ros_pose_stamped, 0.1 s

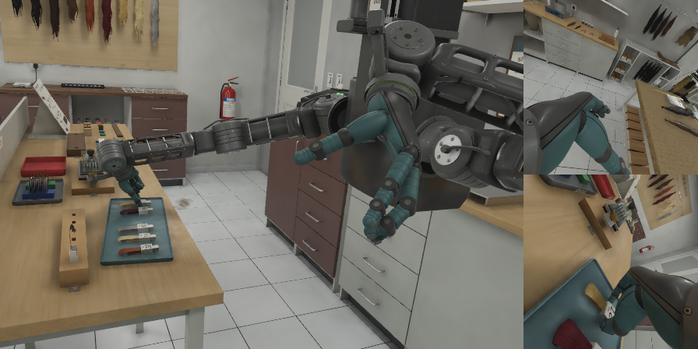R 567 -504 22, -48 0 -88, -3 -100 1, 18, tips 15 23 124, 15 69 126, 6 43 74, -10 40 66. L 453 456 380, 81 1 -59, 25 -91 33, 96, tips 15 12 123, 21 -106 124, 4 -106 125, -13 -107 122. Base. Camera 692 826 512, -36 -89 -28, -93 36 8
right_pose: {position: {x: 0.5666, y: -0.5037, z: 0.0216}, orientation: {x: 0.968, y: -0.018, z: -0.248, w: 0.002}}
right_gripper: {position: 0.0181}
right_thumb: {thumb_x: 0.0154, thumb_y: 0.0230, thumb_z: 0.1241}
right_index: {index_x: 0.0151, index_y: 0.0689, index_z: 0.1255}
right_middle: {middle_x: 0.0065, middle_y: 0.0434, middle_z: 0.0740}
right_ring: {ring_x: -0.0102, ring_y: 0.0401, ring_z: 0.0657}
left_pose: {position: {x: 0.4527, y: 0.4562, z: 0.3800}, orientation: {x: 0.870, y: 0.191, z: 0.445, w: 0.091}}
left_gripper: {position: 0.0960}
left_thumb: {thumb_x: 0.0150, thumb_y: 0.0120, thumb_z: 0.1231}
left_index: {index_x: 0.0211, index_y: -0.1056, index_z: 0.1242}
left_middle: {middle_x: 0.0039, middle_y: -0.1062, middle_z: 0.1253}
left_ring: {ring_x: -0.0126, ring_y: -0.1069, ring_z: 0.1215}
base: {forward: 0.0000, left: 0.0000, turn_left: 0.000}

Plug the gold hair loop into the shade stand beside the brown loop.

right_pose: {position: {x: 0.5670, y: -0.5034, z: 0.0191}, orientation: {x: 0.969, y: -0.018, z: -0.248, w: 0.002}}
right_gripper: {position: 0.0133}
right_thumb: {thumb_x: 0.0154, thumb_y: 0.0260, thumb_z: 0.1241}
right_index: {index_x: 0.0151, index_y: 0.0639, index_z: 0.1255}
right_middle: {middle_x: 0.0064, middle_y: 0.0435, middle_z: 0.0742}
right_ring: {ring_x: -0.0102, ring_y: 0.0402, ring_z: 0.0654}
left_pose: {position: {x: 0.4528, y: 0.4562, z: 0.3801}, orientation: {x: 0.870, y: 0.191, z: 0.445, w: 0.091}}
base: {forward: 0.0000, left: 0.0001, turn_left: 0.000}
